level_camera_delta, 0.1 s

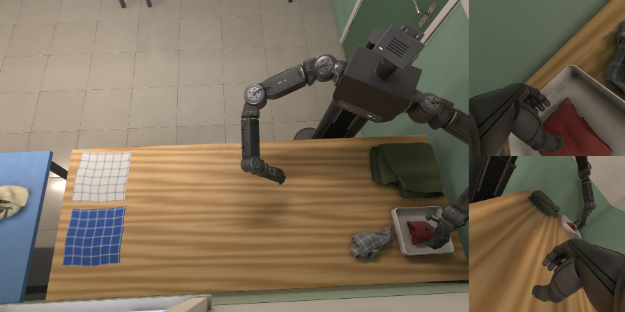R 192 1343 448, 14 99 -2, 98 -14 -13, 35, tips 12 16 105, 18 63 105, 3 63 105, -11 64 102, -23 65 92. L 858 1372 179, -1 98 21, -4 -21 98, 52, tips 13 -7 104, 18 -71 105, 3 -71 105, -11 -71 102, -24 -73 91. Base. Camera 2217, 0 92 38, 100 0 0

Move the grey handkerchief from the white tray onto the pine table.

R500500500t500500500i500500500m500500500r500500500l500500500 L499478502500500500499t500499500i500500500m500500500r500500500l500500500 B500500500
